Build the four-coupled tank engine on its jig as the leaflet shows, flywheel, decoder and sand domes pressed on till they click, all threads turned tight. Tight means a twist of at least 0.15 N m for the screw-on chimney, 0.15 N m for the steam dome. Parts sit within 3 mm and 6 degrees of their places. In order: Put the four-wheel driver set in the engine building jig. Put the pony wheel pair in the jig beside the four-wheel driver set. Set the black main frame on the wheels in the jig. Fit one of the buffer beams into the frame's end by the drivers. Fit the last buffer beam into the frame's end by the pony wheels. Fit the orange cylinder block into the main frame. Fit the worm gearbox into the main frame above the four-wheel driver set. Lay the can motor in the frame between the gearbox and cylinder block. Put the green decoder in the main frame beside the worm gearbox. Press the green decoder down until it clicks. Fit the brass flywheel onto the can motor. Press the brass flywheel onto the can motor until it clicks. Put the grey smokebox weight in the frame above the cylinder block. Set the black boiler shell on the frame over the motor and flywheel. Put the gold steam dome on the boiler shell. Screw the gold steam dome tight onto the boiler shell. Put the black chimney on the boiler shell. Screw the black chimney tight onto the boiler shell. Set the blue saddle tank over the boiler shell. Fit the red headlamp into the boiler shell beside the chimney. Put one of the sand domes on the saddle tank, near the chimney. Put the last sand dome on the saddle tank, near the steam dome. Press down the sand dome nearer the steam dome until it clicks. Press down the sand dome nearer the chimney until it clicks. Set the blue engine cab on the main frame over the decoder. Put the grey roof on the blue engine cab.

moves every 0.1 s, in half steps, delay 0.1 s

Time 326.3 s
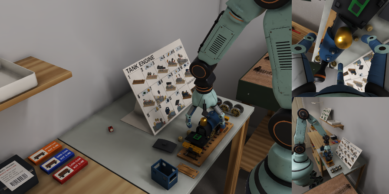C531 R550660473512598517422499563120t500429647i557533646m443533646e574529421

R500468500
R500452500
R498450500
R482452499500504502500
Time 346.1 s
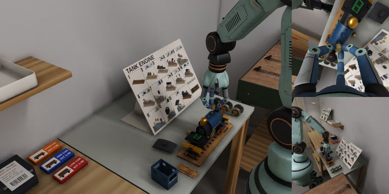C531 R556646474498600504421496562014t500478647i510507647m491507647e583525412

hold
hold
hold
hold
R498504498502500502500
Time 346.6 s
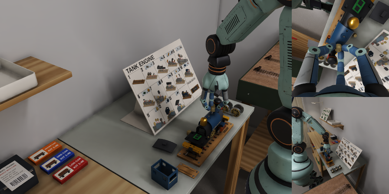C531 R556646474498600504421496562014t500478647i510507647m491507647e583525412

R498506498501502504500
R500508498
R500510500
R500510500
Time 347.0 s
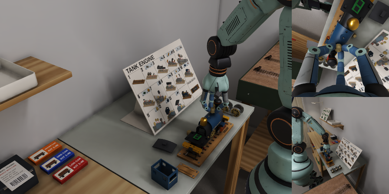C531 R556648474496600504422494562014t500478647i510507647m491507647e582526413

R500508500
R500506500
R500504500
R500504500
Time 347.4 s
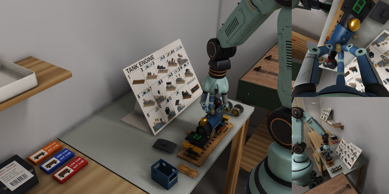C531 R556650474496600505422494562014t500478647i510507647m491507647e582526414

hold
R500502500
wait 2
Rt500504499i499498500m500498500
Rt500501500i500499500m500499500
Rt500499500i501500500m499500500
Rt500497500i503501500m497501500
Rt500495500i505502500m495502500
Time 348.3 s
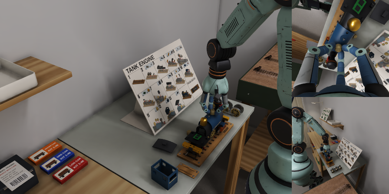C531 R556650474496600504422494562017t500476648i511507647m490508647e582526414

Rt500484499i518510499m479510499
Rt500489498m482509499
Rt500496499
Ri506503500m495502500
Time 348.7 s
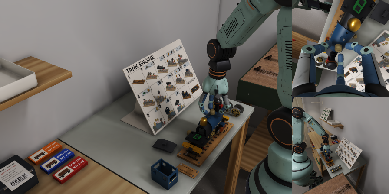C531 R556650474496600504422494562048t500464647i525515647m474516646e582526414

hold
Rt500501500
hold
R500496500
R500478500
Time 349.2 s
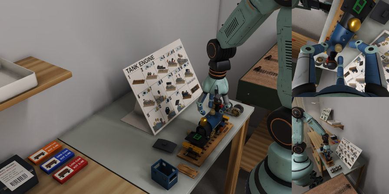C531 R556650474496600504422494562051t500466647i529517647m471517646e582526414

R500458500
R500448500
R498452500500502500500
R487476508498514500500
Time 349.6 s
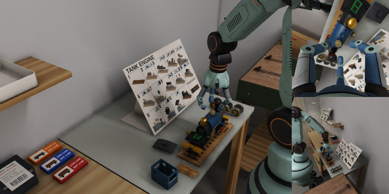C531 R556641473496600505422494562051t500466647i529517647m471517646e586525407

R469504516496528499500
R446524526496544499500
R428532534496554499500
R432540532496556499500
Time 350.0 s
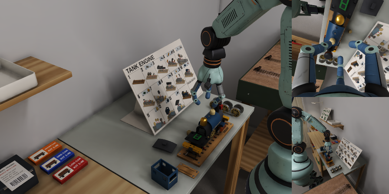C531 R547642478497600503441496580051t500466647i529517647m471516646e579527417

R449546527496554499500
R469556516498552500500
R483562508498548500500
R492554501498532500500
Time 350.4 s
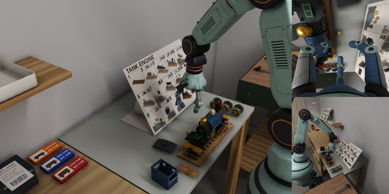C531 R537655483499600500481500598051t500466647i529517647m471516646e570532429

R496536499500516500500
R500518500
hold
R500500500500500500500
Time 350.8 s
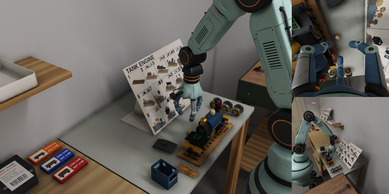C531 R537660483500600500488500599051t500466647i529517647m471516646e567533432

hold
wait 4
Rt500498500i489494502m511494502
Ri490494503m510494503
Ri489493502m511494502
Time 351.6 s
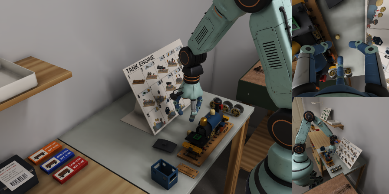C531 R536660483500600500488500599042t500465647i523513649m478513649e567533432

Ri486491498m514492498
hold
hold
hold
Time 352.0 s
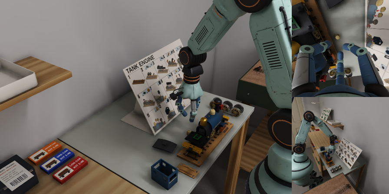C531 R536660483500600500488500599024t500465647i511506648m490506647e567533432

hold
hold
R500518498
R500536498
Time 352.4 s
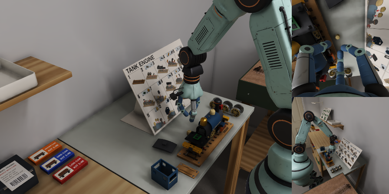C531 R537663482500600500488500599021t500465647i509505647m491505647e567534433

R500548498
R500552498
R500554498
R500552498
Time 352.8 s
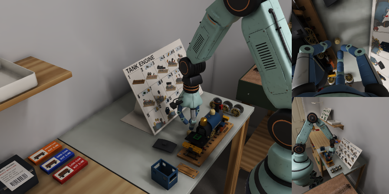C531 R537673482500600500488500599021t500465647i509505647m491505647e562538440

R500542500
R500530500
R500516500
hold
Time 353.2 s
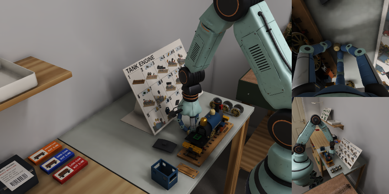C531 R536680482500600500488500599021t500465647i509505647m491505647e558542444

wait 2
Rt500503502
hold
Rt500503502
Rt500506500
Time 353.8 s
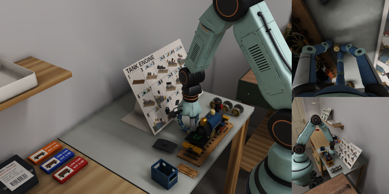C531 R536680482500600500488500599019t500467649i509505647m491505647e558542444

Rt500507500
Rt500508499
Rt500508499
Rt500509498
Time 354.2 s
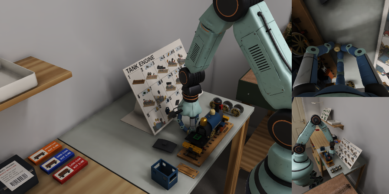C531 R536680482500600500488500599015t500475649i509505647m491506647e558542444

Rt500510497i499500499
Rt500511496i499498499m500497499
Rt500511495i498496498m500495498
Rt500512495i498494498m501493498
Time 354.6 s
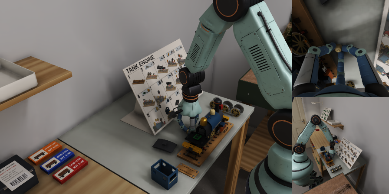C531 R536680482500600500488500599014t500478648i509507647m491508647e558542444

R500496500i498493497m503492497
R500480500
R500458500
R500436500
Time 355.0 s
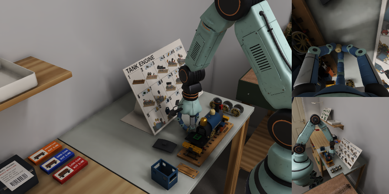C531 R536675482500600500488500599014t500479647i509507647m490507647e560540441

R502422500
R502428498500496500500
R505440495500486500500
R512434490500468500500
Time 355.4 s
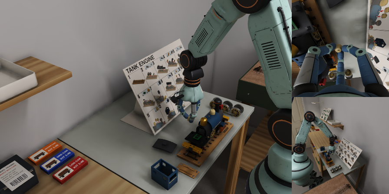C531 R537660482499600501484499599014t500479647i509507646m490507647e568533431

R519424483500452500500
R531430470502444500500
R540444462502444498500
R545464456502446498500
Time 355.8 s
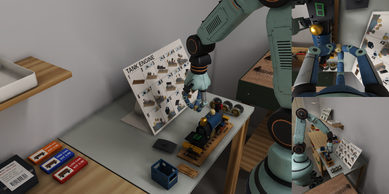C531 R545644474499600502443497582014t500479647i509507646m490507647e579527417

R545480456502448498500
R533496467500460500500
R519506479500472500500
R507518491500486498500
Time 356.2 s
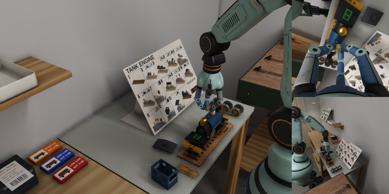C531 R551643468498600503424496564014t500479647i509507646m490507647e585525408

R502524498
R500516500
R500506502500500500500
R500500500
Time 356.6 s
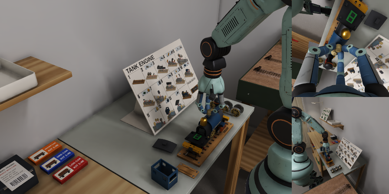C531 R551647468499600503422497563014t500479647i509507646m490507647e584525410

hold
R500500500
R500504500502498500500
R500506500506496501500
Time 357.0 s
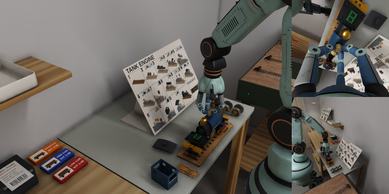C531 R551647468499600504422497562014t500479647i509507646m490507647e584525410

R500506500
R500508498
R500510500
R500510500
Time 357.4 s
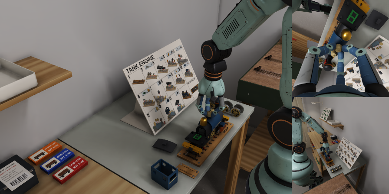C531 R551649468498600506421495561014t500479647i509507646m490507647e584525410

R500508500
R500506500
hold
R500502500
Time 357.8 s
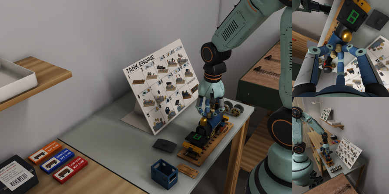C531 R551650468498600506421495561014t500479647i509507646m490507647e583525411

R500502500
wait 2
Rt500506498i500499500m502496499
Rt500501500i499500500m500500501
Rt500498500i502501500m498501500
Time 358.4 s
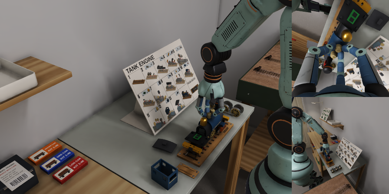C531 R551650468498600506421495561015t500478648i509508647m490508648e583525411

R500498500t500496500i504501500m496502500
R500486500t500490499i514506500m487506499
R500472500t500484499i519509500m481509499
R502468498498500500500t500491499m485507499
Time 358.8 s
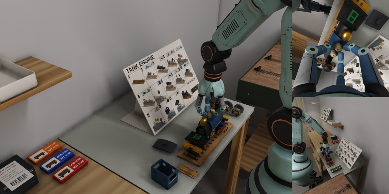C531 R551647468498600506421495561037t500468647i520513647m480513647e584525409

R504472499t500498500i509504500
R506476499494502497500t500503500
R507480497490502497500
R502496498
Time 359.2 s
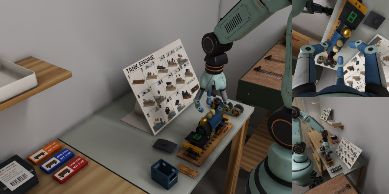C531 R552641467500600502422499562051t500466647i528517647m471517646e586525407

R500510500
hold
hold
R500500500
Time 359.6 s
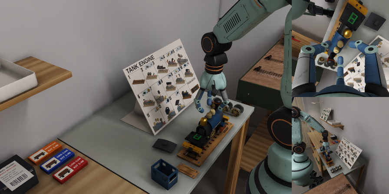C531 R552643467500600501422499562051t500467647i528517647m471517646e585525408

hold
Rt500506500i496497500m504498501
hold
Rt500506500i496497500m504497500
Rt500506500i495497500m505497500
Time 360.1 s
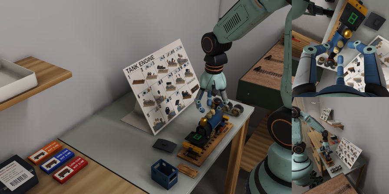C531 R552643467500600501422499562041t500472647i525514647m474515647e585525408

Rt500506500m505497500
Rt500506500i495497500m505497500
Rt500506500i495497500m505497500
Rt500506500i495497500m505497500
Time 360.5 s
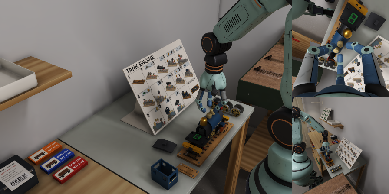C531 R552643467500600501422499562028t500480647i520511647m480512647e585525408

Rt500506500i495497500m505497500
Rt500506500i495497500m505497500
Rt500506500i495497500m505497500
Rt500506500i495497500m505497500
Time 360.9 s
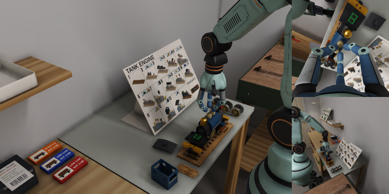C531 R552643467500600501422499562014t500487647i514508647m486508647e585525408

Rt500506500i495497500m506497500
Rt500506499i495497499m506497499
Rt500505499i495497499m506497499
Ri495497500m505497500
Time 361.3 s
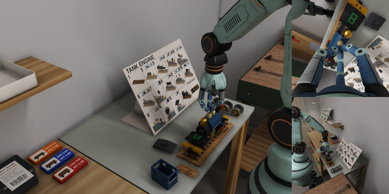C531 R552643467500600501422499562001t500494647i508505647m492505647e585525408

Rt500502500m505497500
Rt500503499i497498498m503497498
Rt500506497i494497496m506496496
Rt500506497m506496496
hold
Ri494496497
hold
R500502500
R500504500
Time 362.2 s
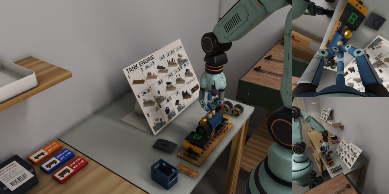C531 R552643467500600501422499562000t500494647i507504647m493504647e585525408

R498506500i495497497
R498508500
R500508500m506497497
R500508498t500505498
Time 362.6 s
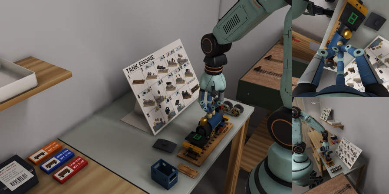C531 R552644467500600501422499562000t500494647i507504647m493505647e585525409

R500508498m505497497
R500508500i495497497
R500508500t500504497
R500508500
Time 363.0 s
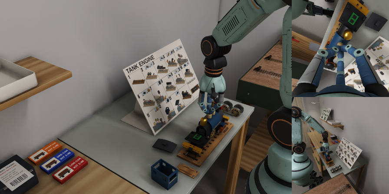C531 R552646467500600501422499562000t500494647i507505647m493505647e584525410

R500508500t500507496i492495495m508495495
R500510500
R500512498
R500514498498500502500t500508497m508494496
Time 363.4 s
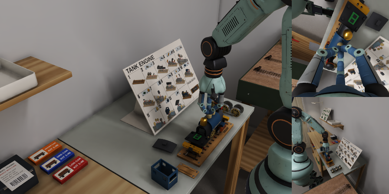C531 R552646467500600501422499562000t500494646i507504647m494505647e584525410

R500516498i492495496
hold
R500516500
hold
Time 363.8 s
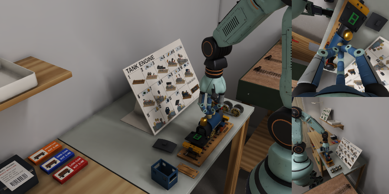C531 R552647467499600501422499562000t500495647i506505647m494505647e584525410

hold
R500502500
R502490502500498500500
R508488511500484500500
R517492521500470500500t500508496i491494495m509493494
